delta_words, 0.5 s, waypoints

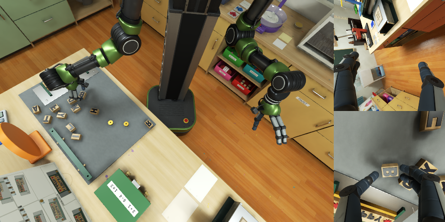R -396 824 460, 0 100 0, -16 0 -99, 46, tips 0 -32 145, 12 31 146, -12 31 146. L 494 618 193, 15 62 -77, -11 78 61, 126, tips 0 75 145, 12 -74 147, -12 -74 147. Base. Camera 869, 10 91 41, 99 -10 0

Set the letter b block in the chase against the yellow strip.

R down 13 tipaway 0 close 1t500500500i500500500m500500500 L right 0 tipaway 0i500500500m500500500 B500500500
